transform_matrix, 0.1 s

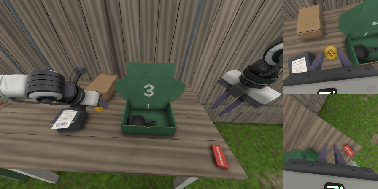R 440 -327 162, 18 0 -98, -90 -40 -16, 26. L 488 216 137, 57 -5 -82, -10 -100 -1, 56. Base. Camera 156 1 473, 78 1 -62, 2 -100 0
right matrix: 0.398 -0.900 0.178 0.440 -0.914 -0.405 -0.003 -0.327 0.075 -0.161 -0.984 0.162; gripper: 0.026
left matrix: 0.816 -0.095 0.570 0.488 -0.082 -0.995 -0.049 0.216 0.572 -0.007 -0.820 0.137; gripper: 0.056
base: 0.000 0.000 0.000

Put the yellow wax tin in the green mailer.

right matrix: 0.398 -0.900 0.178 0.440 -0.914 -0.405 -0.002 -0.327 0.074 -0.162 -0.984 0.162
left matrix: 0.799 -0.219 0.560 0.497 -0.184 -0.976 -0.120 0.152 0.572 -0.007 -0.820 0.133; gripper: 0.039
